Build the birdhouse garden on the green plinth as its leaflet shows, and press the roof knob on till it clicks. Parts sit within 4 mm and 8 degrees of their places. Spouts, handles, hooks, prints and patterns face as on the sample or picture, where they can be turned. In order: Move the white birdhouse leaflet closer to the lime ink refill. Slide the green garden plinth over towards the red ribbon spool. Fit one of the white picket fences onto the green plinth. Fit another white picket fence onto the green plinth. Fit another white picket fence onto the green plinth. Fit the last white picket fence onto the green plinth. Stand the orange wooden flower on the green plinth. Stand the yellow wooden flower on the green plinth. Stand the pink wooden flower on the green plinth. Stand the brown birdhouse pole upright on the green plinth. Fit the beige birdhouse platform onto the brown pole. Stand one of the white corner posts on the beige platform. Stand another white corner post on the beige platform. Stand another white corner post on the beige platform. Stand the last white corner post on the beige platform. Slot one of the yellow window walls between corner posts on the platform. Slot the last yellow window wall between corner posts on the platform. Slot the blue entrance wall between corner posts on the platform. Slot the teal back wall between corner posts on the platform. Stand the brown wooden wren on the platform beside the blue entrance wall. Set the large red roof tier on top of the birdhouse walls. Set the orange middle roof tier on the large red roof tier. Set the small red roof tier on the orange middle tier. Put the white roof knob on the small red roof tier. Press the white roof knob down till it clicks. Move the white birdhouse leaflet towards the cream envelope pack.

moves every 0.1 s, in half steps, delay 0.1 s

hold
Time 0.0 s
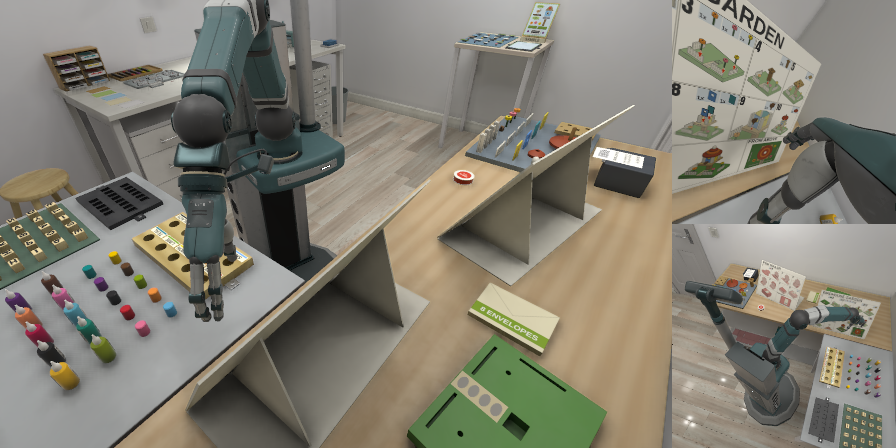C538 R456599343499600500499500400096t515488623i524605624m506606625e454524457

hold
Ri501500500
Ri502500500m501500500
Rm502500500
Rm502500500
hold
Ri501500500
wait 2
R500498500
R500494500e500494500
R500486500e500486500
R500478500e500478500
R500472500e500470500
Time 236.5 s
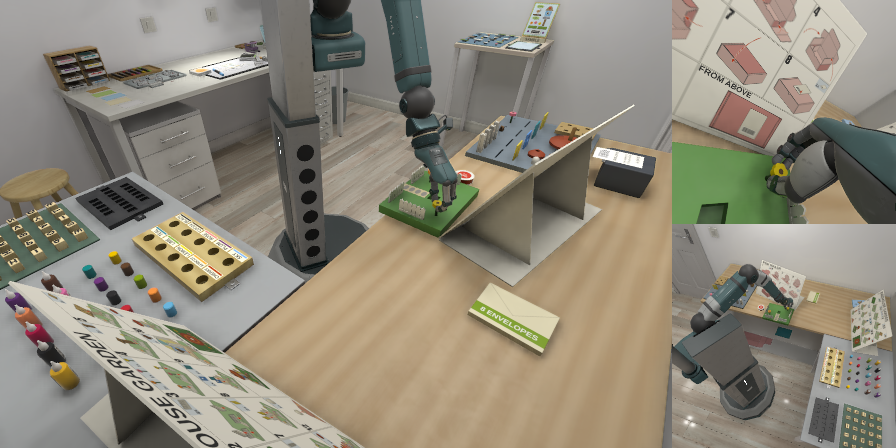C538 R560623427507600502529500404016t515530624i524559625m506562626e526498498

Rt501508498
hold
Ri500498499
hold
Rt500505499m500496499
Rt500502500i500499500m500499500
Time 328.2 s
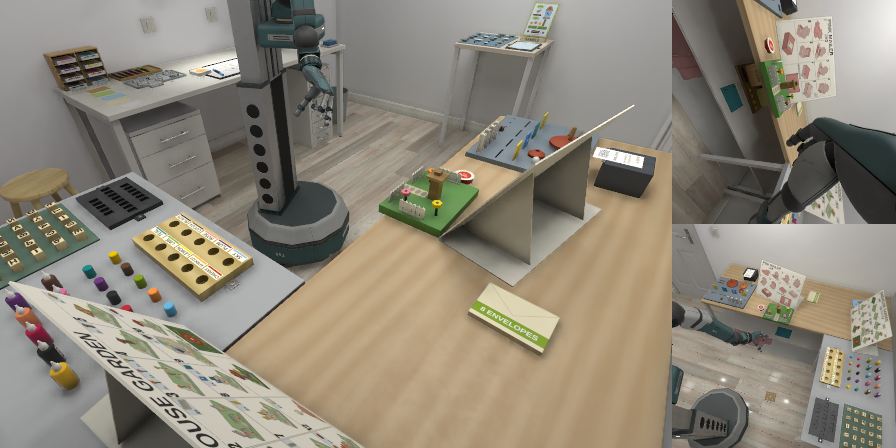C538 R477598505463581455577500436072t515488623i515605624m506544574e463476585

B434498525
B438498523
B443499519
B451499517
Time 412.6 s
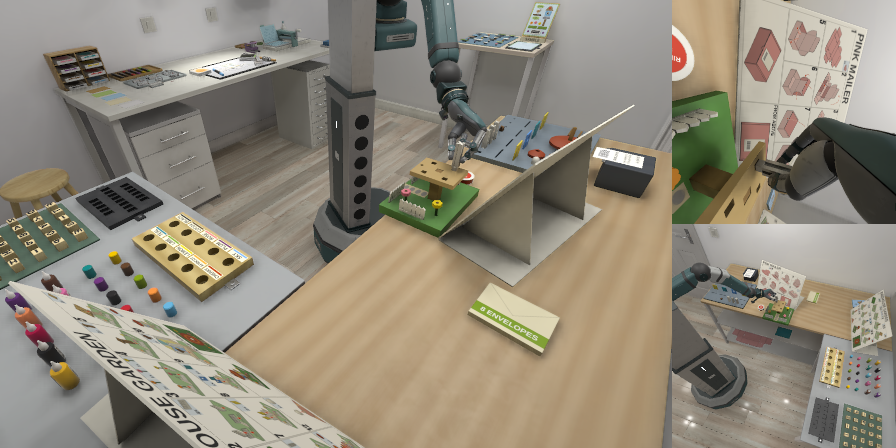C538 R574604447456562435582497442004t515533624i516560626m506544567e562504555

R499514501t501506499i501493498
Rm500500499
Rt501507498i501492497m500501498
Rt502508498i502491497
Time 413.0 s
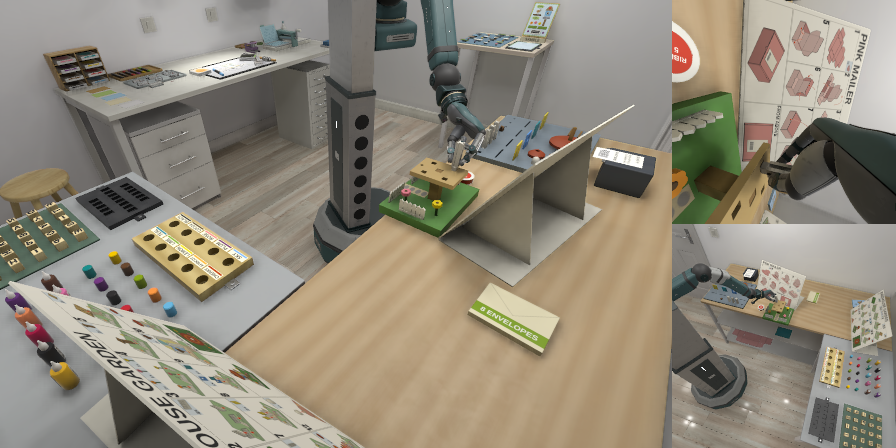C538 R574605447456562435582497442003t515533624i516559626m506544566e562505555

Rm500501498
Ri501492498m500500498
Rm500500498
hold
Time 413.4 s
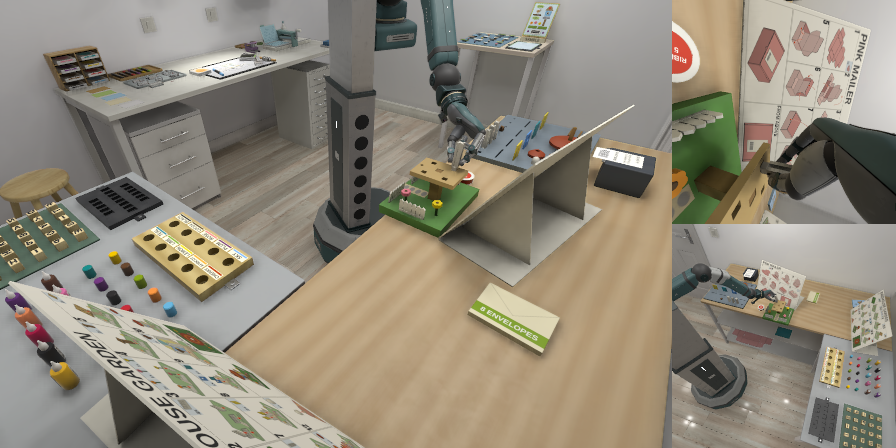C538 R574605447456562435582497442003t515534624i516559626m506545564e562505555

hold
R500496500
R500492500
R499488499t501506499i501492498
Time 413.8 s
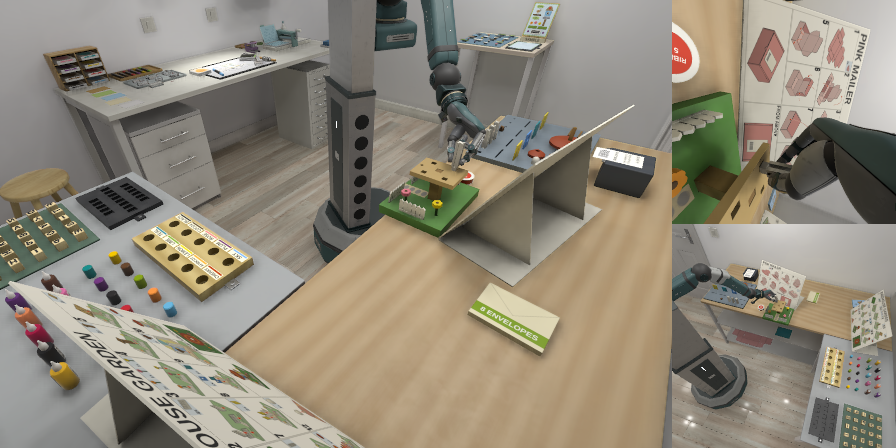C538 R574604447456562435582497442004t515534624i516559626m507545563e562505555

R500488500t501504499i501495499m500500501
R500492500m500499502
R500496500m500499503
Rm500499503
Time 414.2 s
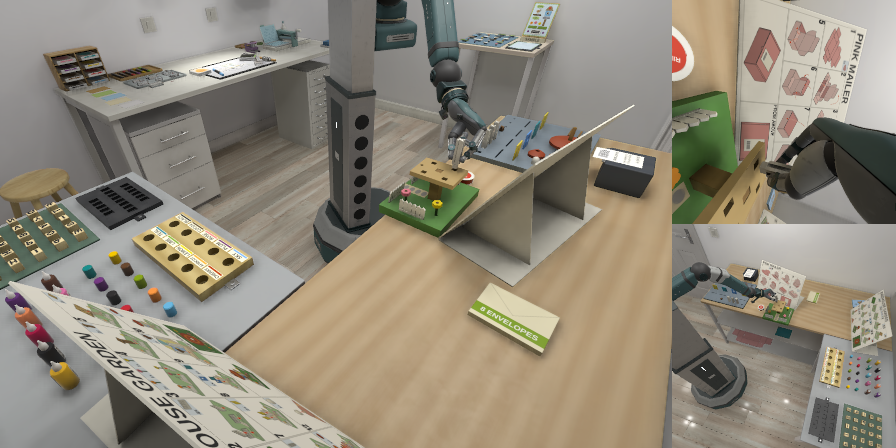C538 R574603447456562435582497442004t516533624i516559626m507544565e562503556

hold
hold
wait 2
R500502500507504496500
R500506500512506492500
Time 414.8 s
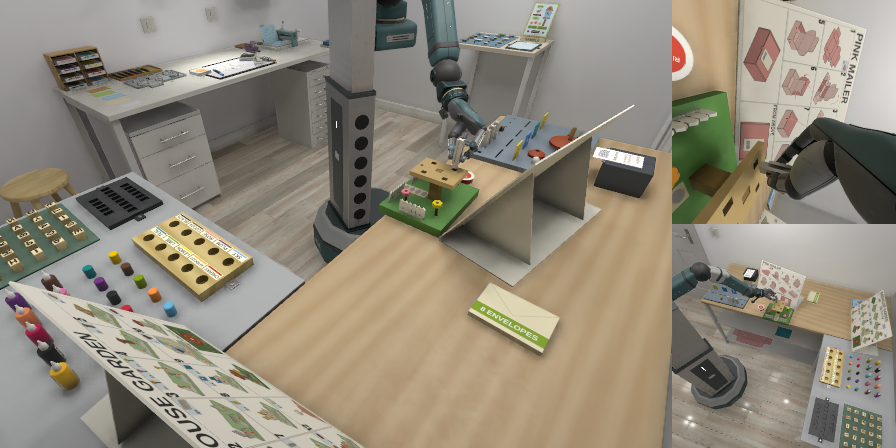C538 R574603447456564437581498441004t516533624i516559626m507543567e562503556

R500506497509504495500
R501508499
R500510500
R500508500
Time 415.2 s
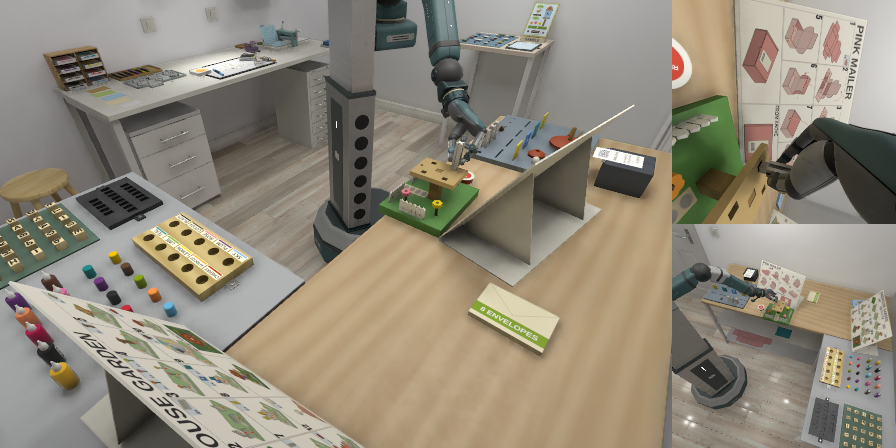C538 R574605447457567440580498440004t516533624i516559626m507543567e562504555

R500508500
R500510500
R500510500
R500508500
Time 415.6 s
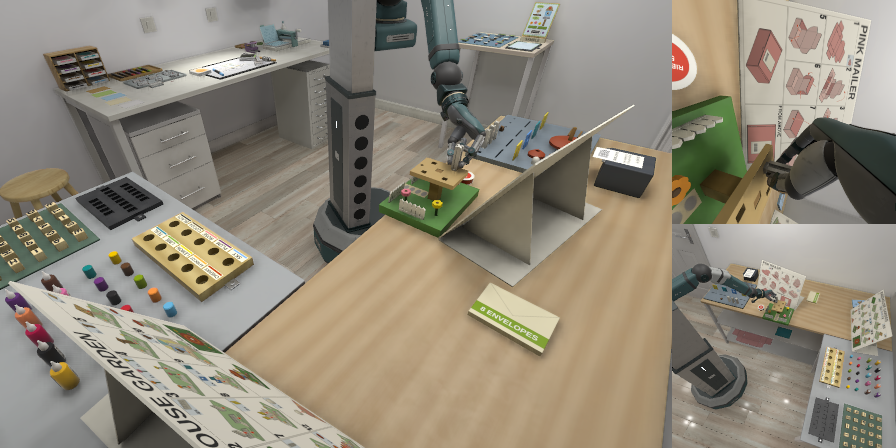C538 R574607447457567440580498440004t516533624i516559626m507543567e562506555

hold
hold
hold
hold
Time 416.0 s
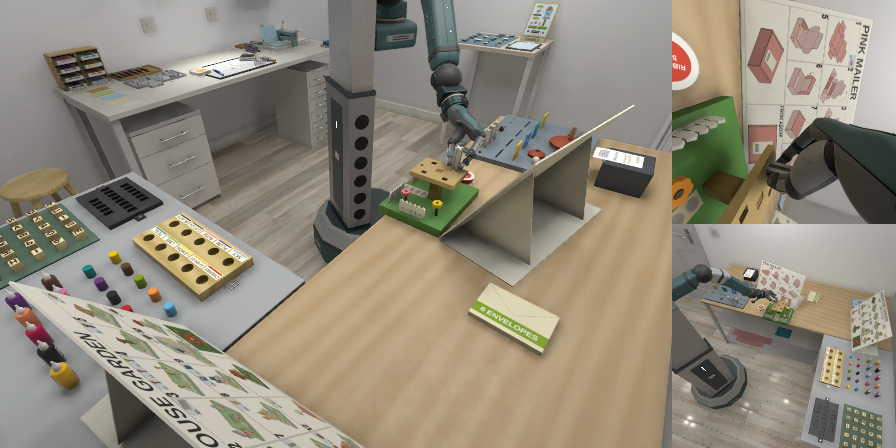C538 R574607447457567440580498440004t516533624i516559626m507543567e562506555

hold
Rt500502499i500498499
Rt500499500i500499500
Rt500498500i500502500
Rt500496500i500504500
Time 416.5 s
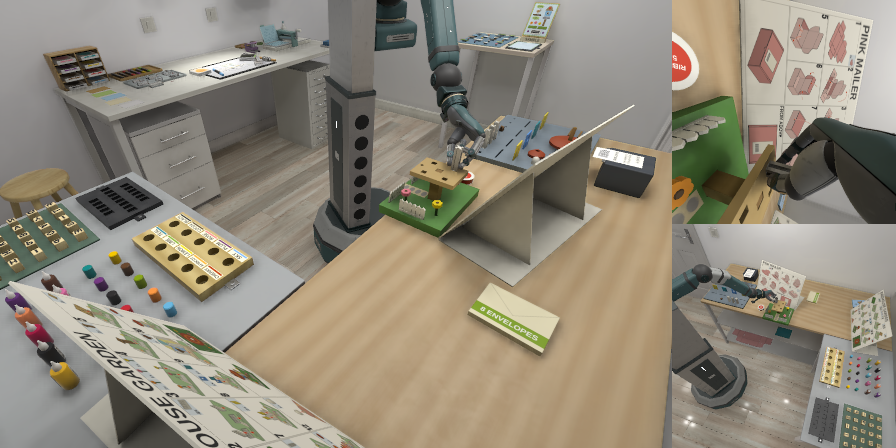C538 R574607447457567440580498440005t516532624i516560626m507544567e562506555

Rt500491500i499511499m500500502
Rt500493500i499509499m500499503
Rt500497500i500505500m500499504
Ri500501500m500499503
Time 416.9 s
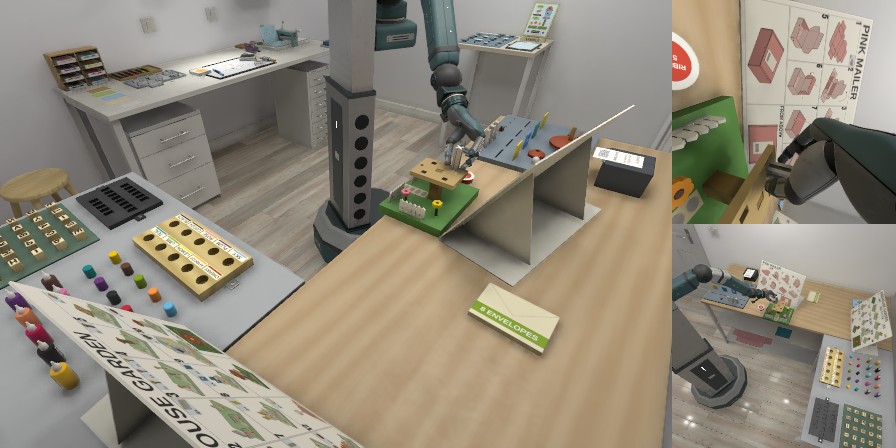C538 R574607447457567440580498440017t515524624i515569625m507543569e562506555

Ri500499500m500500502
Rm500500502
hold
Rm500501502
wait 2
R499482501
R499464501
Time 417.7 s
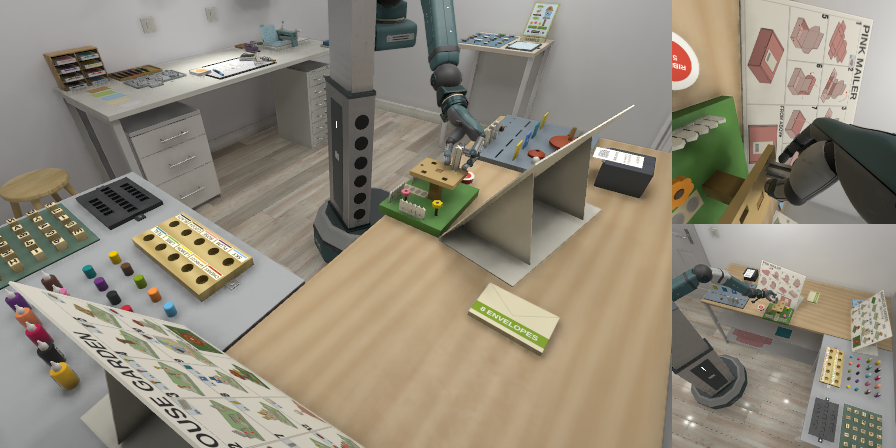C538 R574607447457567440580498440016t515525624i515569625m507543574e562505555

R500452500
R501452501
R501450501
R505452509501500499500
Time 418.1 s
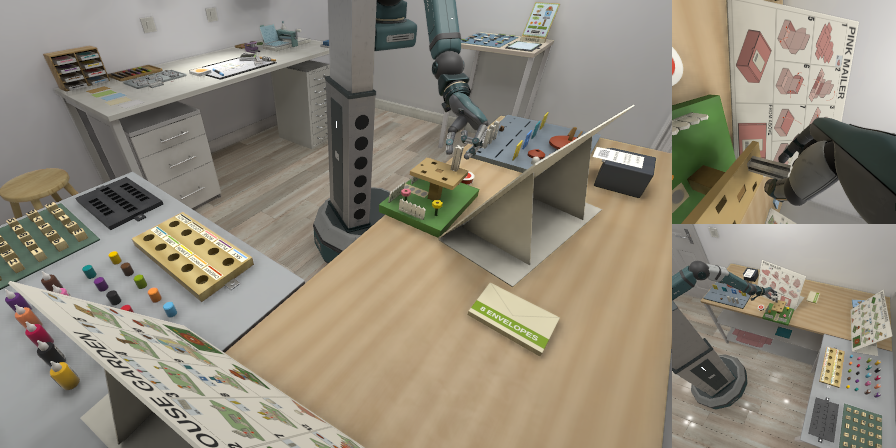C538 R574597447457567440580498440016t515525624i515569625m507543574e562498558

R521468532505502493500
R539484554509502489500
R550502573513502485500
R556512582515502484500
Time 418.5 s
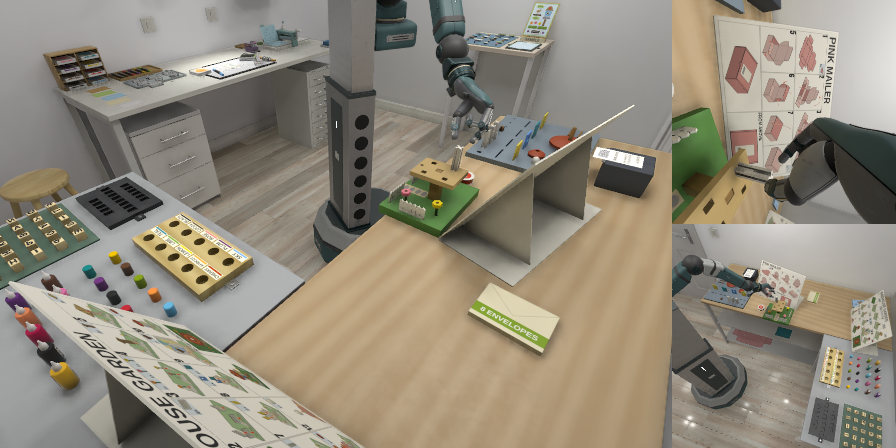C538 R580592456460572443579496439016t515525624i515569625m507543574e564489563

R558516588516502485500
R560518589516502485500
R561518588516502485500
R561518588516502485500
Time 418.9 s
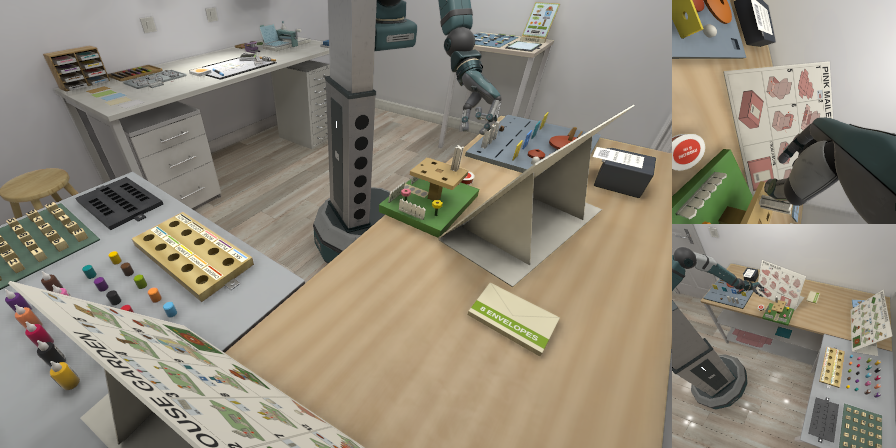C538 R592596475469582452578494438016t515525624i515569625m507543574e570482568

R560520586518500487500
R560520586516500488500
R561522588516500488500
R561522588517500489500
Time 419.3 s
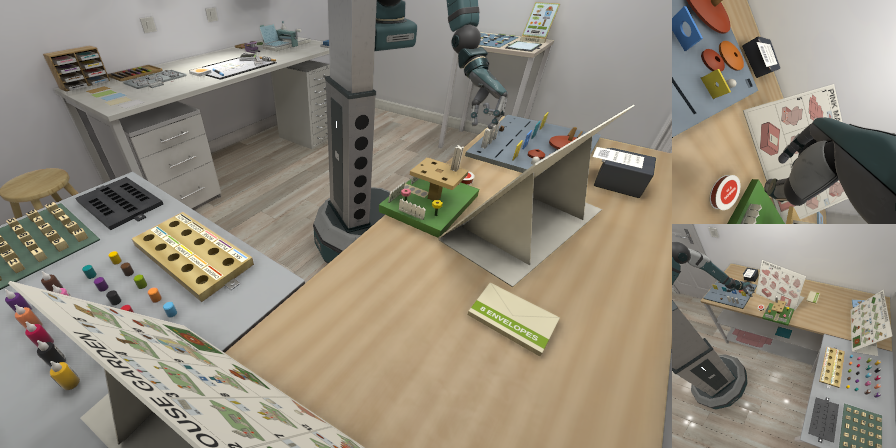C538 R605600493477590462577493437016t515525624i515569625m507543574e576478573

R560524589517500489500
R560526589517500489500
R560528586517498492500
R558530585516498494500
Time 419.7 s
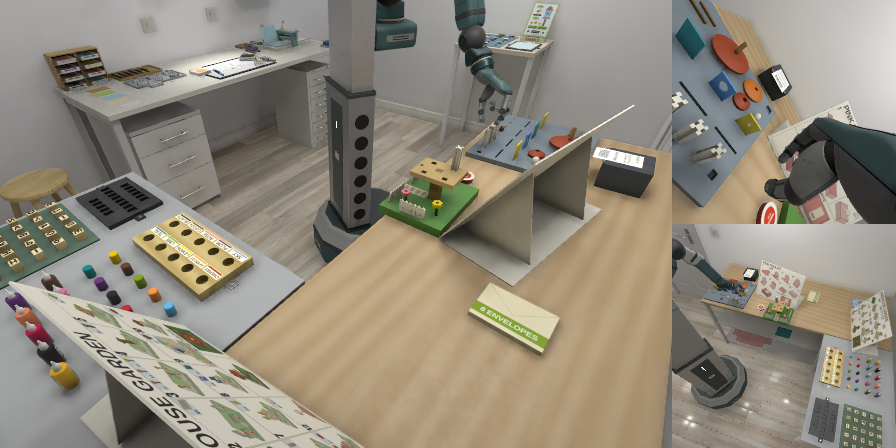C538 R617606512483595474577496436016t515525624i515569625m507543574e583477578

R552530577516498494500
R542528564512500495500
R528526545509500498500
R516522526504500499500
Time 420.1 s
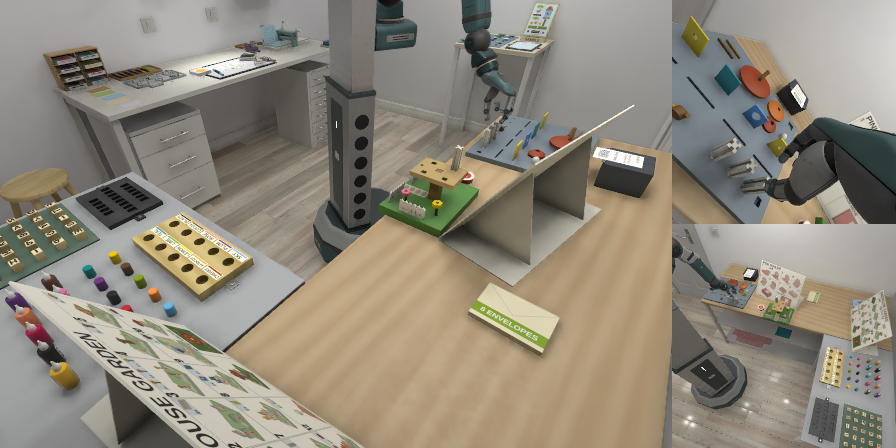C538 R627612527488598483577499437016t515525624i515569625m507543574e589479580

R511516512503500500500
R505508506
R503504503500500500500
hold
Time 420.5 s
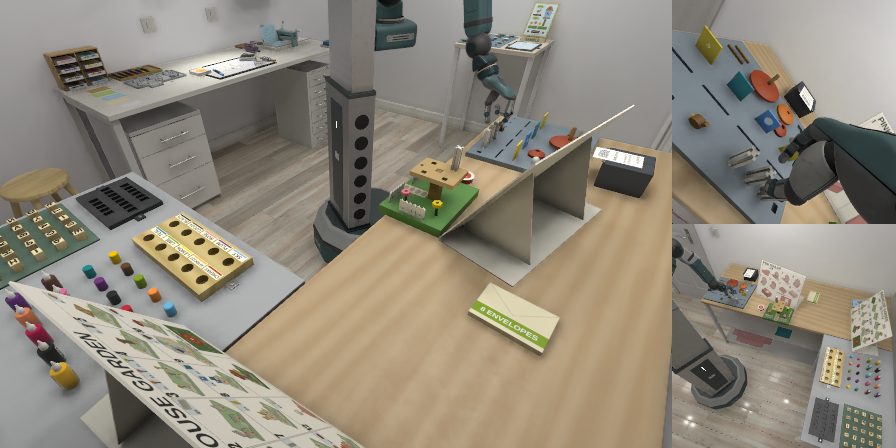C538 R628615530488598485577500437016t515525624i515569625m507543574e590481580

hold
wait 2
R499510499
R500522497
R500524497
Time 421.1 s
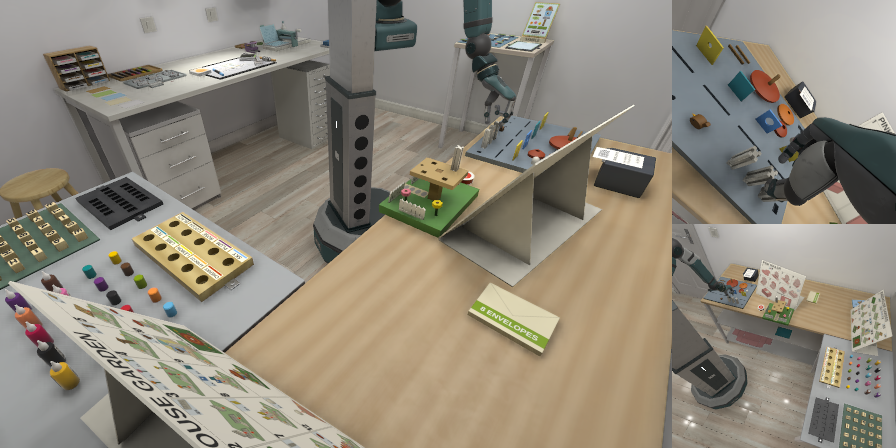C538 R628616530488598485577500437016t515525624i515569625m507543574e591483579

R500520500
hold
R500504500
hold
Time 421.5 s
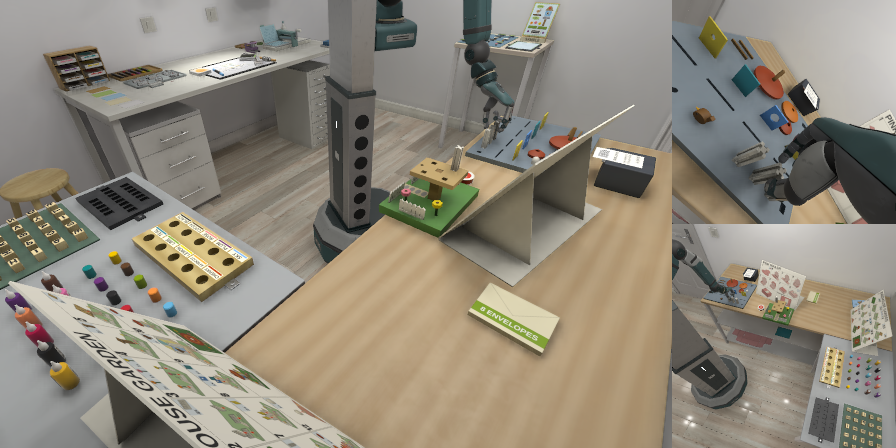C538 R628620530488598485577500437016t515525624i515569625m507543574e592485578

hold
hold
Rt500505500i500495500
hold
Rt500505500i500495500
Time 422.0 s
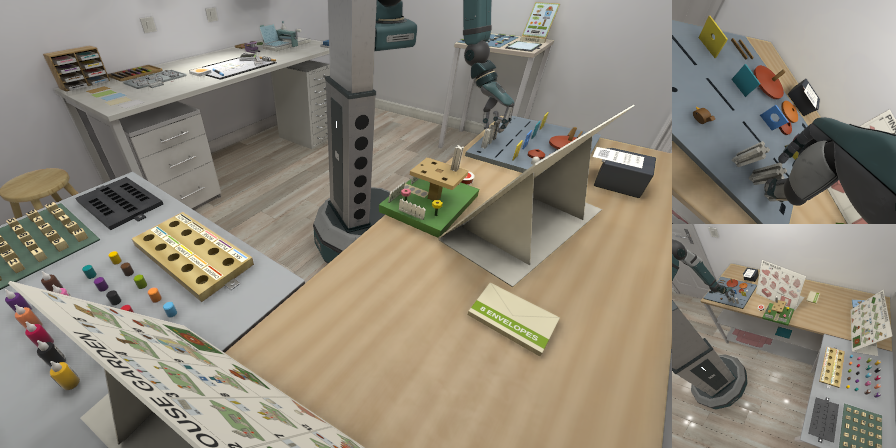C538 R628620529488598485577500437013t516527624i515566625m507543574e592485578

Rt499504500i500495500
Rt499504500i500495500
Rt500504500i501495500
Rt500504500i501494500
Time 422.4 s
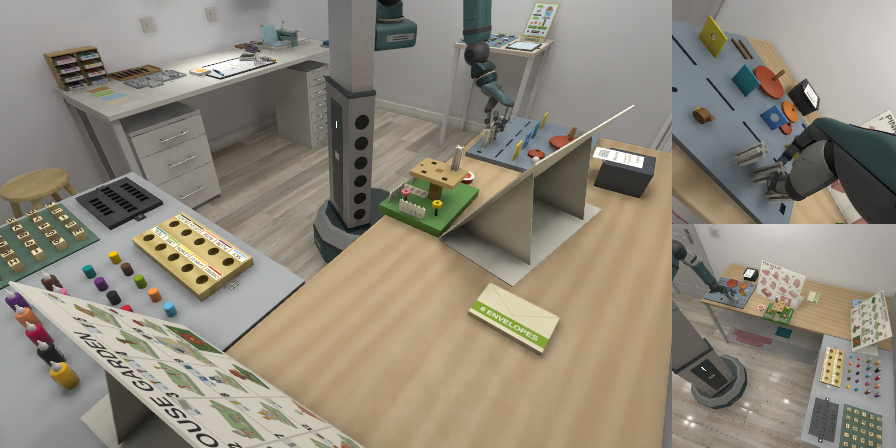C538 R628620529488598485577500437005t515532624i515561626m507543574e592485578

Rt500502499i500497499
Rt501506498i501493498m500500498
Rt501510497i501491497m500500497
Ri501492497m500500497
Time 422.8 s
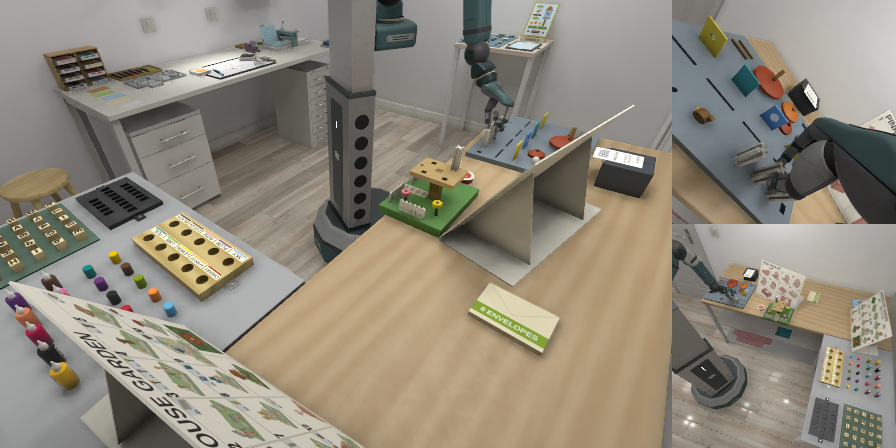C538 R628620529488598485577500437004t515532624i516559626m507543573e592485578

Rt501510497i501491497m500500497
Rm500500497
Rm500500497
Rm500500497
